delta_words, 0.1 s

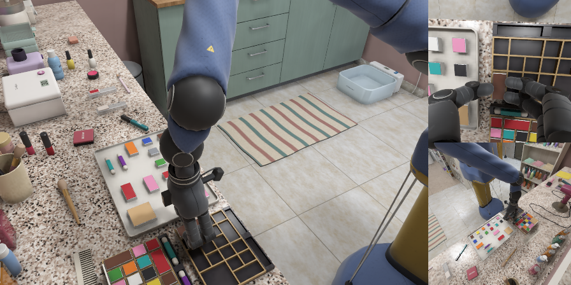R -57 647 481, 0 100 8, 48 7 -88, 19, tips 0 -22 159, 15 19 160, -15 19 160. Base. Camera 667, 0 64 77, 100 0 0

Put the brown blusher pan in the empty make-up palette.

R right 1 down 3 tipnear 4 close 15t500506497i500496498m500496498 B500500500
